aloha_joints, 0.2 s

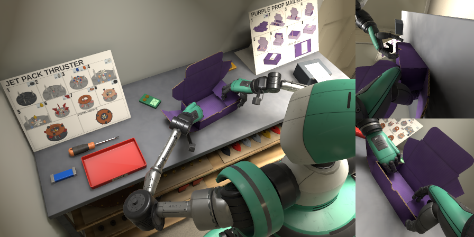R joints 57 51 -56 118 47 -59 28, 515 -89 58, 15 9 -98, 83 53 17, 56, tips 15 11 124, 24 83 126, 6 83 126, -10 40 66, -22 39 60. L joints 50 54 -57 112 57 -36 -49, 548 105 21, 70 0 -72, -5 100 -4, 0, tips 14 -41 123, 23 -53 124, 6 -52 125, -10 -43 56, -22 -42 51. Torso joints 240. Base. Camera -149 503 1035, 55 -27 -79, -43 -90 1
[0.871, 0.944, -0.998, 1.961, 0.995, -0.624, -0.853, 0.00, 0.014, -0.041, 0.123, 0.023, -0.053, 0.124, 0.006, -0.052, 0.125, -0.010, -0.043, 0.056, -0.022, -0.042, 0.051, 0.990, 0.892, -0.980, 2.061, 0.826, -1.026, 0.496, 0.59, 0.015, 0.011, 0.124, 0.024, 0.083, 0.126, 0.006, 0.083, 0.126, -0.010, 0.040, 0.066, -0.022, 0.039, 0.060, 0.240, 0.000, 0.000, 0.000]

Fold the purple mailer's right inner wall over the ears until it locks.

[0.872, 0.936, -1.005, 1.946, 1.001, -0.626, -0.860, 0.00, 0.022, -0.078, 0.102, 0.019, -0.035, 0.115, 0.004, -0.034, 0.114, -0.010, -0.043, 0.056, -0.021, -0.041, 0.052, 1.005, 0.908, -0.985, 2.017, 0.946, -0.996, 0.355, 0.67, 0.015, 0.006, 0.124, 0.024, 0.087, 0.126, 0.005, 0.089, 0.127, -0.010, 0.040, 0.066, -0.021, 0.039, 0.060, 0.239, 0.000, 0.000, 0.000]
